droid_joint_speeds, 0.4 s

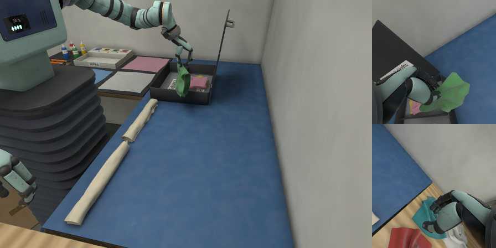R joints -26 94 10 130 72 -51 56, 349 -389 243, 0 0 -100, 100 9 0, 29, tips 12 19 105, 18 60 105, 3 60 105. L joints 29 58 -28 119 80 -119 115, 430 299 209, -14 -9 -99, -86 -48 16, 1, tips 11 -34 103, 18 -47 105, 3 -49 104. Torso joints 357. Base. Camera 662 -528 527, -21 79 -58, 97 25 0

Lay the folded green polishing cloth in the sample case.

[-0.01, 0.00, 0.01, 0.00, 0.00, 0.00, 0.00, 0.64, 0.000, 0.000, 0.000, 0.000, 0.000, 0.000, 0.000, 0.000, 0.000, 0.06, 0.09, -0.03, -0.12, 0.20, -0.24, 0.61, 1.00, 0.000, -0.003, 0.000, 0.000, 0.000, 0.000, 0.000, 0.000, 0.000, 0.000, 0.000, 0.000, 0.000]
